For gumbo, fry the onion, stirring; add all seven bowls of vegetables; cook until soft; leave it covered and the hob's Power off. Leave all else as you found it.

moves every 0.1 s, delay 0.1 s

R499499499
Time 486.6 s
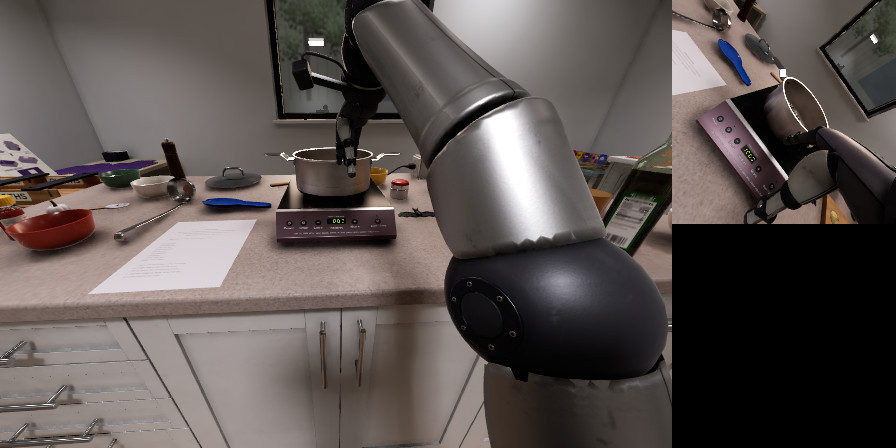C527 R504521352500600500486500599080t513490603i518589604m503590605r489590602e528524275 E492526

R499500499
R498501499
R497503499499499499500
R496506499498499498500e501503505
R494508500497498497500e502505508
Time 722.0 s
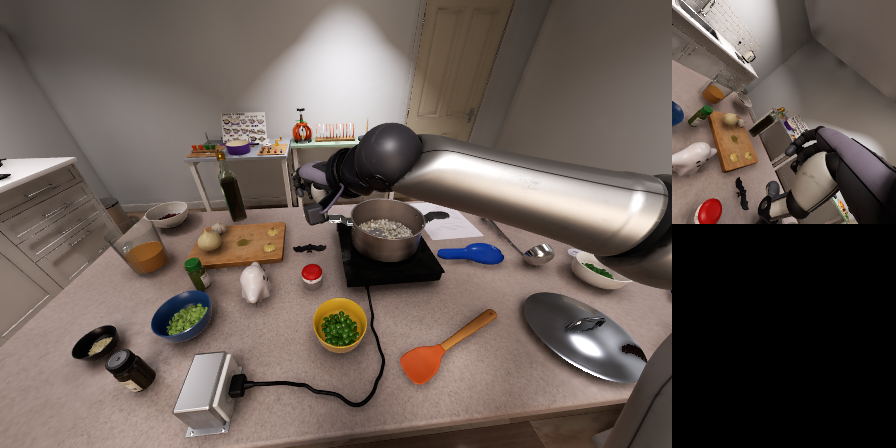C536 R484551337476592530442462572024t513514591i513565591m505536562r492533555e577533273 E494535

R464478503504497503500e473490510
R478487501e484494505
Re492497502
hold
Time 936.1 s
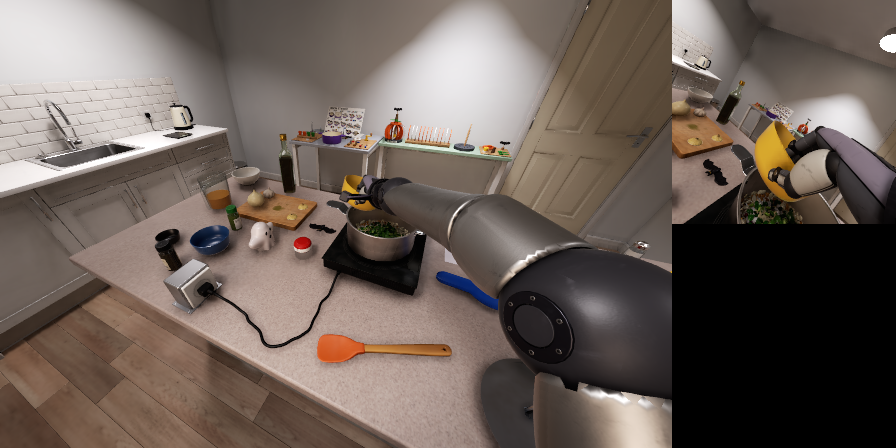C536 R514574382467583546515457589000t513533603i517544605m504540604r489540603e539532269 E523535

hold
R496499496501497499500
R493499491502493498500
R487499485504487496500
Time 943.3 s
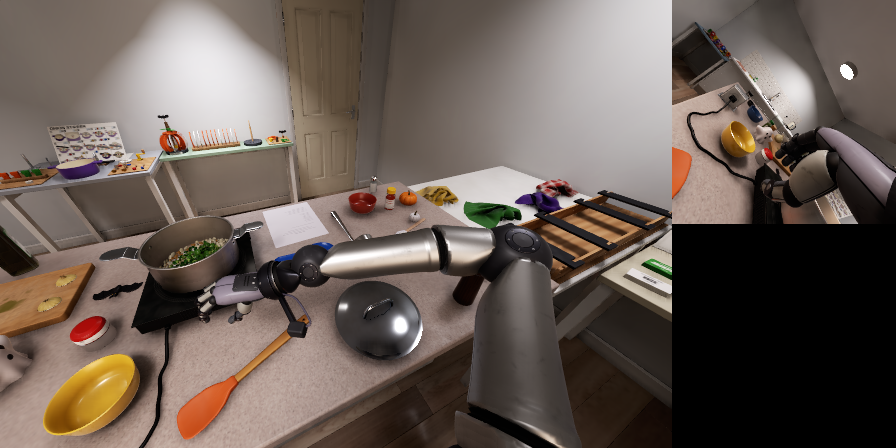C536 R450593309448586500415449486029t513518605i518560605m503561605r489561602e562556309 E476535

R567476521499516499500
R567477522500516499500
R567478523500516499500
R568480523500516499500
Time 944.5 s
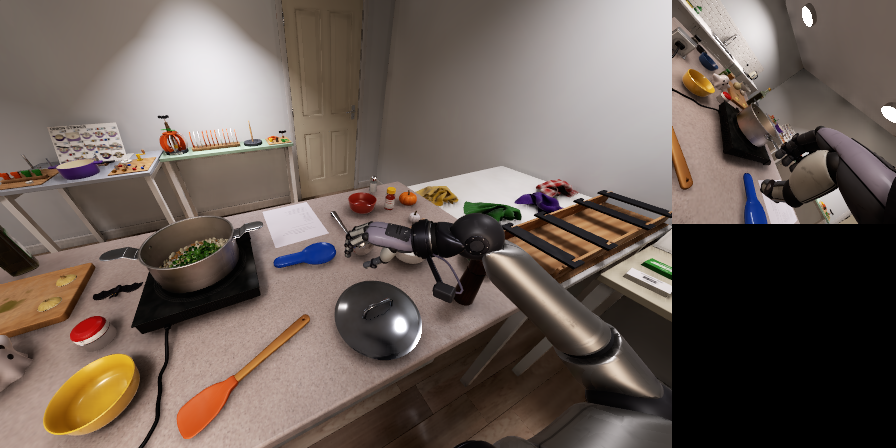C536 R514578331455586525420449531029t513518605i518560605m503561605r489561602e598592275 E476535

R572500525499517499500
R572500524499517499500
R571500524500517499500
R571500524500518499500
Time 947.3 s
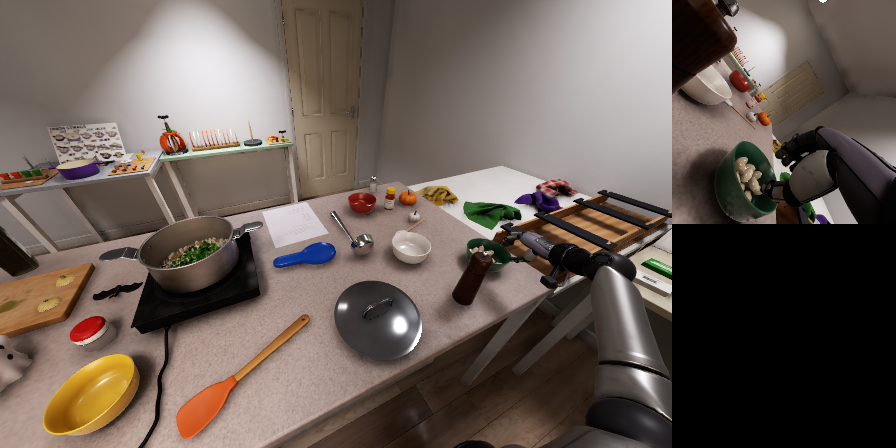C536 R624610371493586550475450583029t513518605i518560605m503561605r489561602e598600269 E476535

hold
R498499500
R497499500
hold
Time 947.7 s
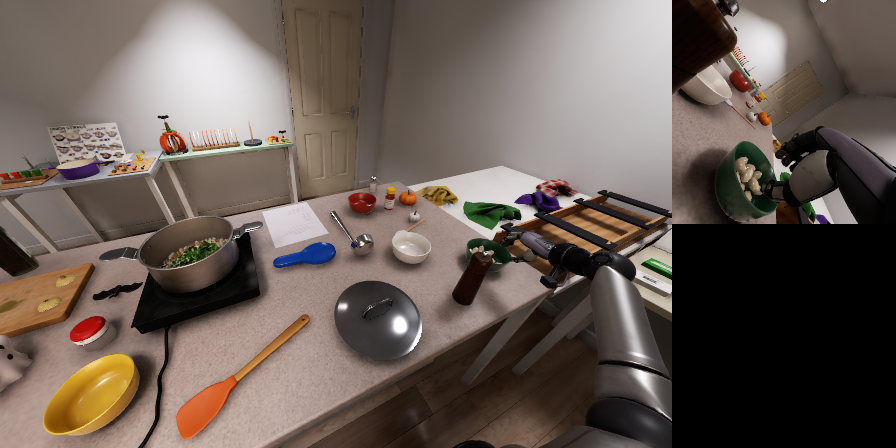C536 R624610371493586550475450583029t513518605i518560605m503561605r489561602e598600269 E476535

hold
hold
hold
R499505500
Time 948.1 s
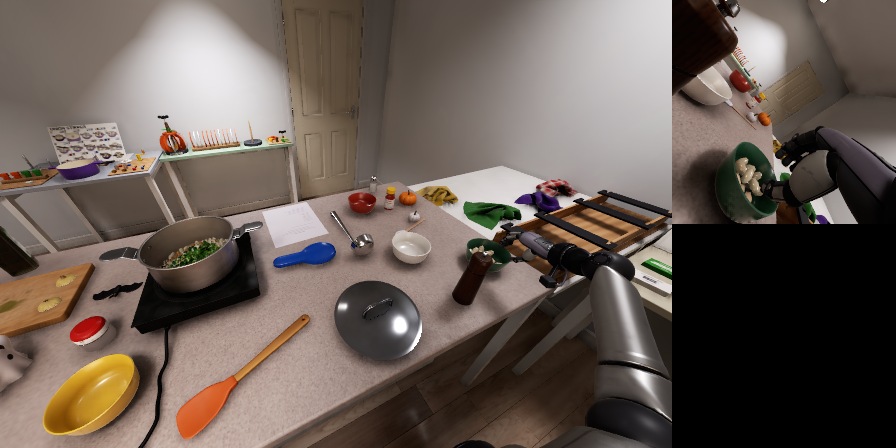C536 R624610371493586550475450583029t513518605i518560605m503561605r489561602e598600269 E476535

R499513500
R499524500
R499533500e499506497
R499535502
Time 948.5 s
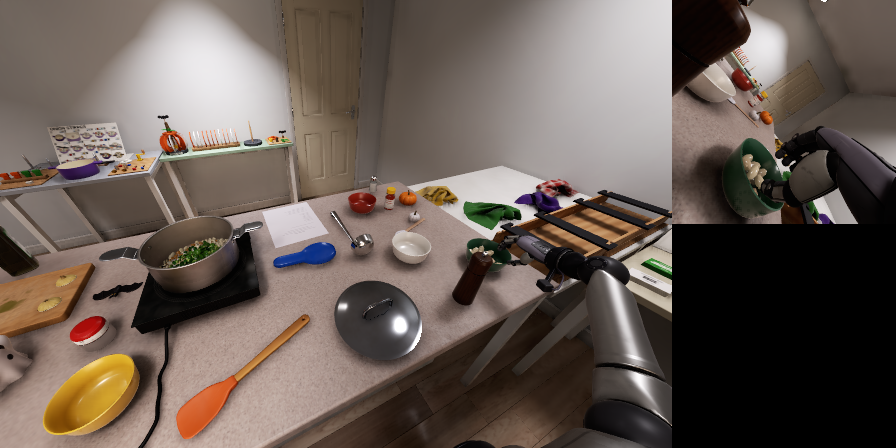C536 R624615371493586550475450583029t513518605i518560605m503561605r489561602e597601268 E476535

R499533504
R499530506
R499527507e498500509
R499519506
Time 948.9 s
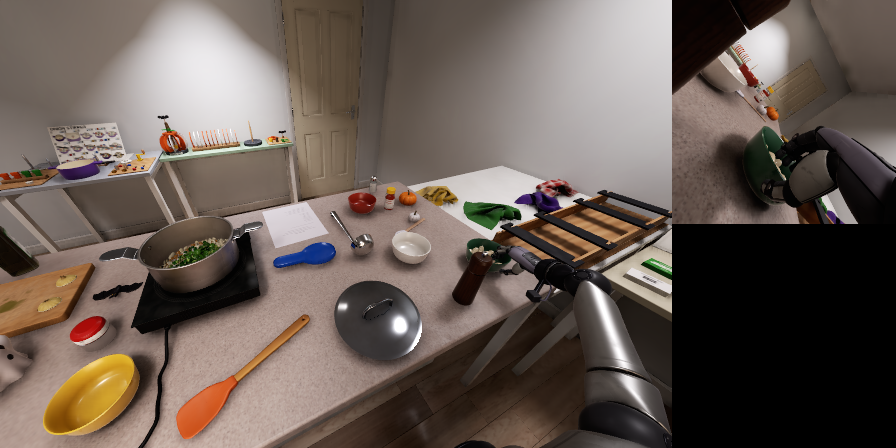C536 R624626372493586550475450583029t513518605i518560605m503561605r489561602e597603268 E476535

hold
R499503501
Rt500505500i500496500m500496500r500496500
Rt500506500i500495500m500495500r500495500
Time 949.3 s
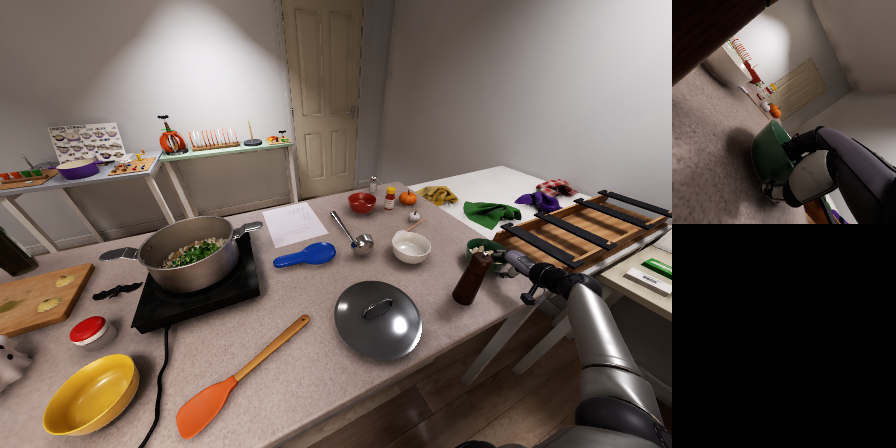C536 R624629373493586550475450583029t513518605i518560605m503561605r489561602e596603270 E476535

Rt500506500m500495500r500495500
Rt500505500i500495500m500495500r500495500
Rt500504500i500495500m500495500r500495500
Rt500505500i500495500m500495500r500495500
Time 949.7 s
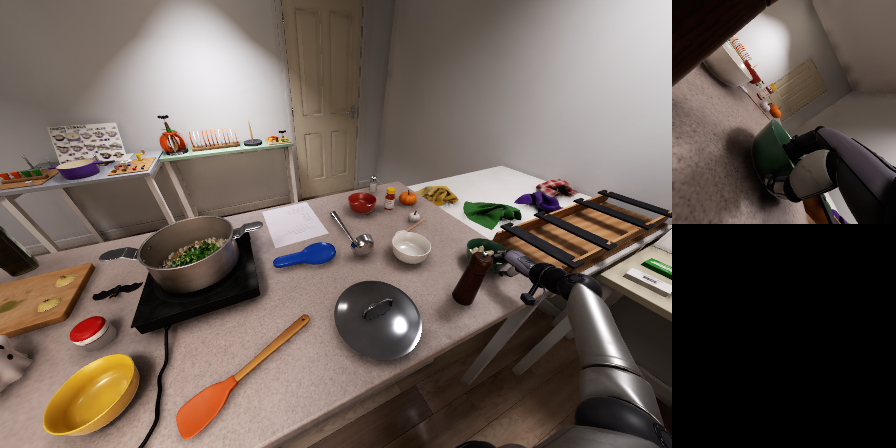C536 R624629373493586550475450583017t513525605i518554605m503555605r489554602e596603270 E476535

Rt500505500i500495500m500495500r500495500
Rt500505500i500495500m500495500r500495500
Rt500505500i500495500m500495500r500495500
Rt500500499i500495500m500494500r500495500
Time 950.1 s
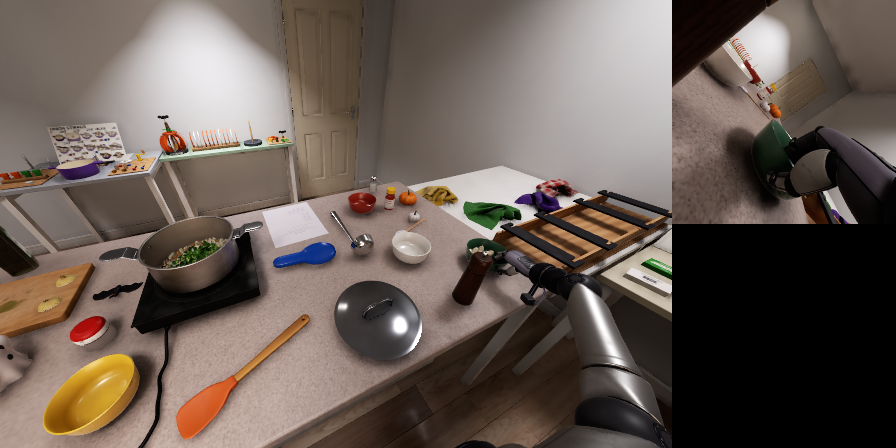C536 R624629373493586550475450583006t513530605i518548606m503549606r489548602e596603270 E476535

Ri500494500m500494500r500495500
Rt500510497i499495498m500498499r500495500
Rt503527489i498487493m501495496
Rt504531486i498487492m501496496
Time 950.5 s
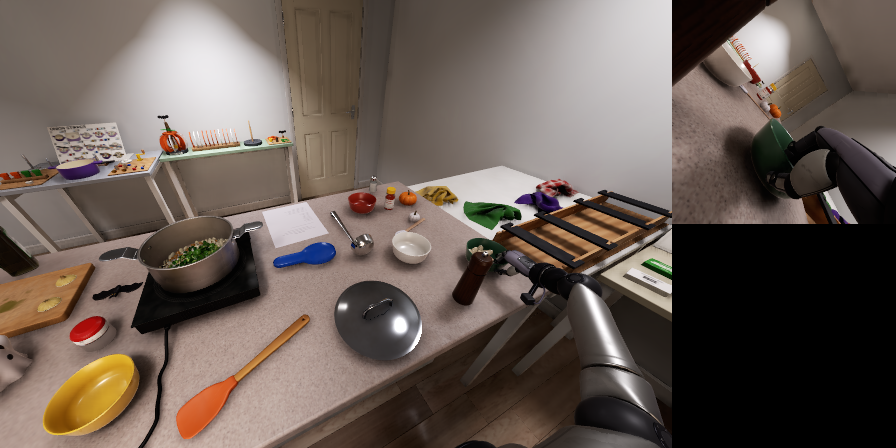C536 R624629373493586550475450583002t513529604i518545606m503543605r489543602e596603270 E476535

R499497499t504530485i499486493m501494496r501493497
R499490499t504530483i501482491m500492495r502491496
R499480499t504532480i501478489m500490494r502491496
R498470498t501528484i498482491m500493496r501493497
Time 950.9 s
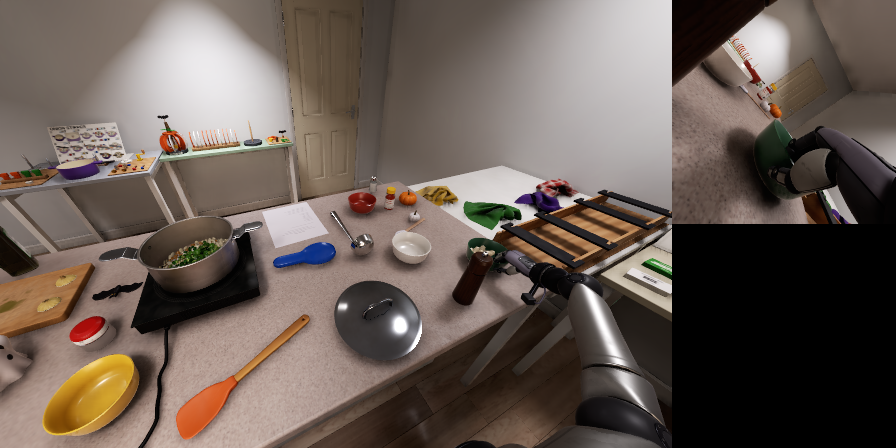C536 R624629373493587549475451583000t515535604i518546605m504543604r489542603e596603270 E476535

R498464496m501494497
R498460494t502531481i498479489r501496498
R498460493t502534478i498477487m501492496r501497498
R498466493t503537474i498475485m500491494
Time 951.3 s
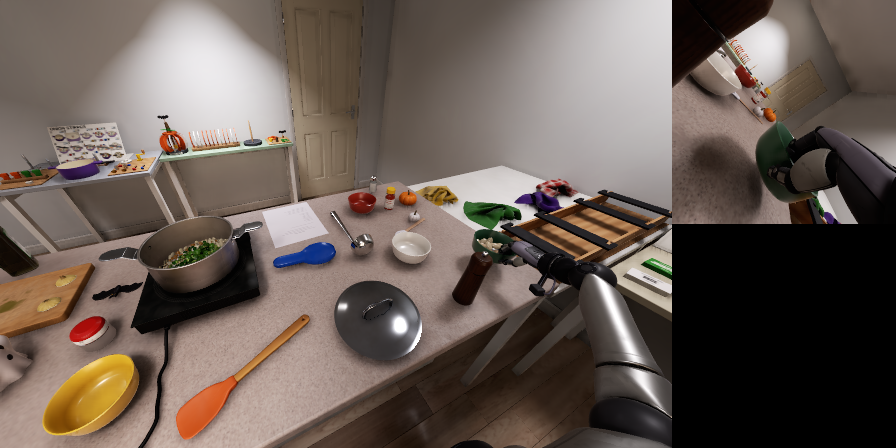C536 R624618372493587549475451583000t515535604i518546605m504543604r489541602e598599268 E476535

R498474494r501493496
hold
R499491498t502536475
hold
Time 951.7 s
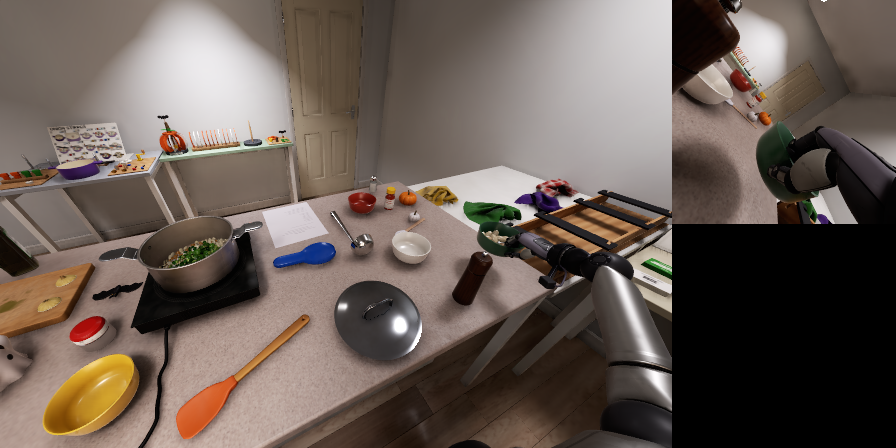C536 R624611371493587549475451583000t516535604i518546605m505543603r489540602e599597267 E476535

hold
hold
R494492499
R489485498
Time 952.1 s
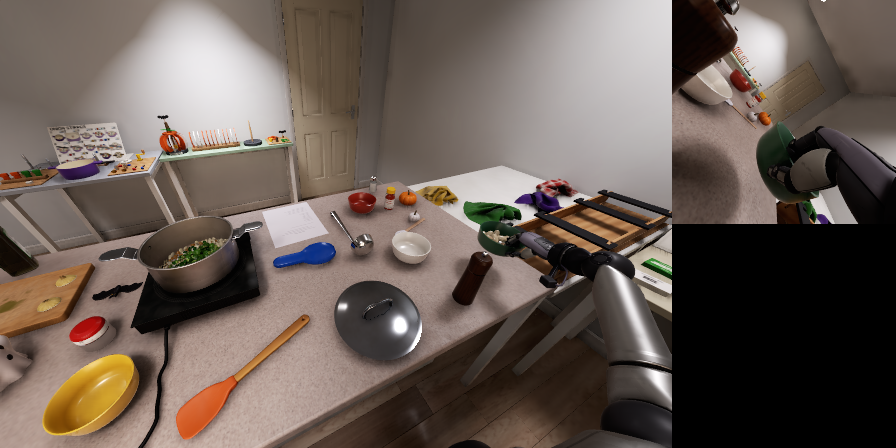C536 R624611371493587549475451583000t516535604i518546605m505542603r489540602e599597267 E476535

R479471497500499501500
R469459495500498501500
R461448495499497502500e502493498
R457443494499497502500e502491501
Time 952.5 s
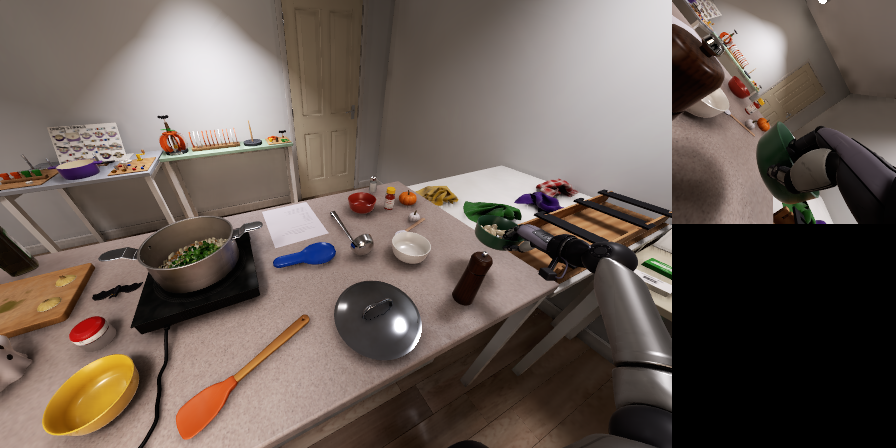C536 R617602370492587549474451583000t516535604i518546605m505542603r489540601e600596265 E476535

R454442494499496502500t500536475m499492495e501491504
R451446493499496502500
R448452493499496502500
R444458493499496502500
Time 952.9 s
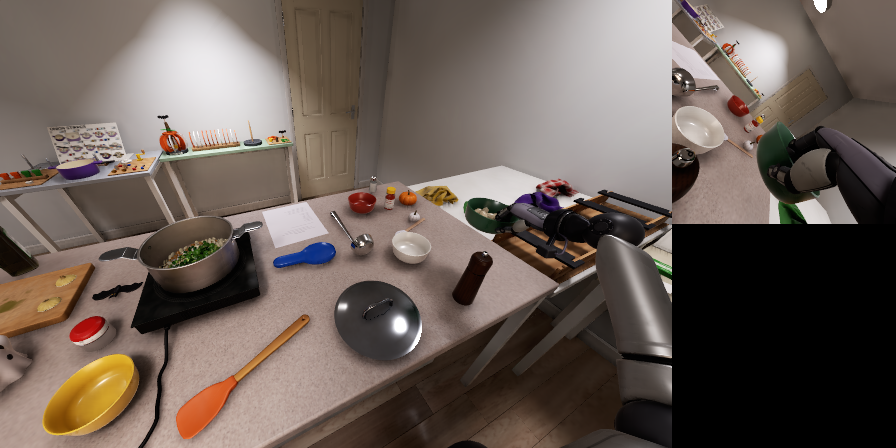C536 R606587369488587547473452583000t515535604i518546605m505542603r489540601e600593266 E476535

R441466492499496503500
R437474492499495503500
R433482491498495503500
R430489491498494503500
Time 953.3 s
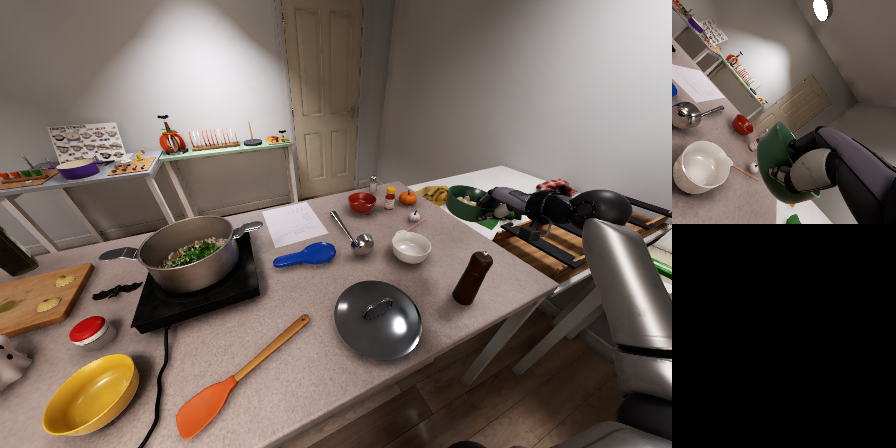C536 R586575366484588545470452583000t515535604i518546605m505542603r489540601e600591267 E476535

R427493491498494503500
R426497491498494503500
R425498490498494504500
R426499490498494504500
